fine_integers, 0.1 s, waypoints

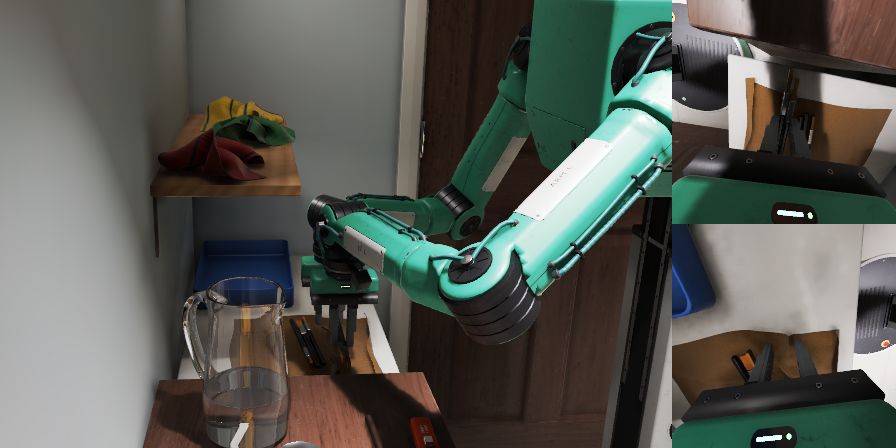R 504 -152 13, 0 0 -100, -100 0 0, 31. L 499 30 54, 0 0 -100, 100 1 0, 16. Base. Camera 639 1175 618, -10 -95 -30, -99 10 2
50381,-15215,1315,-22229,22184,3,3098,49939,2958,5432,22115,22308,84,1587,0,0,0

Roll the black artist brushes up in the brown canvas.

49238,-15535,3296,-21679,21625,-1149,3085,48222,2978,5940,21564,21688,1166,1293,55,1,2
